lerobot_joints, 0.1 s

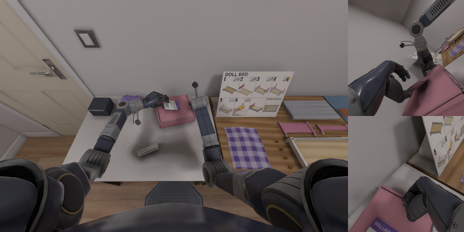R joints -22 25 12 76 -20 -66 96, 616 -112 864, 44 48 -75, 39 -86 -32, 0, tips 21 44 80, 17 46 124, 6 44 74, -10 40 66, -22 39 60. L joints 31 35 -46 51 120 -64 -114, 584 54 919, 40 -69 -60, -8 63 -78, 26, tips 13 -24 124, 24 -66 126, 6 -65 125, -10 -40 65, -22 -39 59. Torso joints 638. Base. Head 0 56. Camera 103 1 1488, 56 0 -83, 0 -100 0
{"right_j1.pos": -21.8, "right_j2.pos": 24.7, "right_j3.pos": 12.0, "right_j4.pos": 75.7, "right_j5.pos": -19.8, "right_j6.pos": -65.6, "right_j7.pos": 95.8, "right_grip.pos": 0, "right_thumb_x.pos": 21.0, "right_thumb_y.pos": 44.3, "right_thumb_z.pos": 80.2, "right_index_x.pos": 17.4, "right_index_y.pos": 46.3, "right_index_z.pos": 124.0, "right_middle_x.pos": 6.1, "right_middle_y.pos": 43.9, "right_middle_z.pos": 74.3, "right_ring_x.pos": -9.8, "right_ring_y.pos": 40.1, "right_ring_z.pos": 66.0, "right_little_x.pos": -22.0, "right_little_y.pos": 39.1, "right_little_z.pos": 59.5, "left_j1.pos": 30.9, "left_j2.pos": 34.5, "left_j3.pos": -46.4, "left_j4.pos": 51.4, "left_j5.pos": 119.9, "left_j6.pos": -64.3, "left_j7.pos": -114.4, "left_grip.pos": 27, "left_thumb_x.pos": 12.9, "left_thumb_y.pos": -24.2, "left_thumb_z.pos": 123.8, "left_index_x.pos": 23.8, "left_index_y.pos": -65.6, "left_index_z.pos": 125.7, "left_middle_x.pos": 6.2, "left_middle_y.pos": -65.3, "left_middle_z.pos": 125.3, "left_ring_x.pos": -9.8, "left_ring_y.pos": -40.4, "left_ring_z.pos": 65.3, "left_little_x.pos": -21.7, "left_little_y.pos": -39.0, "left_little_z.pos": 59.1, "t1.pos": 638.5, "forward.pos": 0.0, "left.pos": 0.0, "turn_left.pos": 0.0, "pan.pos": 0.0, "tilt.pos": 56.0}

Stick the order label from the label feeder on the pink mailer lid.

{"right_j1.pos": -21.5, "right_j2.pos": 24.7, "right_j3.pos": 12.1, "right_j4.pos": 74.5, "right_j5.pos": -19.9, "right_j6.pos": -65.1, "right_j7.pos": 95.7, "right_grip.pos": 0, "right_thumb_x.pos": 21.3, "right_thumb_y.pos": 44.3, "right_thumb_z.pos": 80.5, "right_index_x.pos": 13.7, "right_index_y.pos": 63.0, "right_index_z.pos": 127.6, "right_middle_x.pos": 6.1, "right_middle_y.pos": 43.2, "right_middle_z.pos": 74.7, "right_ring_x.pos": -9.9, "right_ring_y.pos": 40.5, "right_ring_z.pos": 66.2, "right_little_x.pos": -22.0, "right_little_y.pos": 39.2, "right_little_z.pos": 59.5, "left_j1.pos": 35.5, "left_j2.pos": 34.1, "left_j3.pos": -49.2, "left_j4.pos": 55.4, "left_j5.pos": 119.1, "left_j6.pos": -65.1, "left_j7.pos": -111.7, "left_grip.pos": 28, "left_thumb_x.pos": 12.8, "left_thumb_y.pos": -24.4, "left_thumb_z.pos": 123.6, "left_index_x.pos": 23.8, "left_index_y.pos": -65.7, "left_index_z.pos": 125.7, "left_middle_x.pos": 6.2, "left_middle_y.pos": -66.0, "left_middle_z.pos": 125.3, "left_ring_x.pos": -9.8, "left_ring_y.pos": -40.5, "left_ring_z.pos": 65.8, "left_little_x.pos": -21.4, "left_little_y.pos": -39.1, "left_little_z.pos": 58.8, "t1.pos": 638.4, "forward.pos": 0.0, "left.pos": 0.0, "turn_left.pos": 0.0, "pan.pos": 0.0, "tilt.pos": 56.0}
